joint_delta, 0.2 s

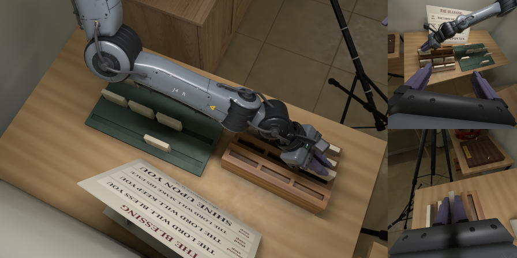R joints 20 21 -45 73 -5 -28 -143, 616 -121 166, 71 25 -65, 34 -94 1, 13. L joints 60 57 -72 108 -52 20 -131, 439 115 407, -5 -78 -63, -100 2 5, 94. Torso joints 757. Base. Camera 587 -453 998, -30 19 -94, 66 75 -6

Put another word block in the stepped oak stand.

R510486492460508522495487 L500500500499500501500500 B500500500
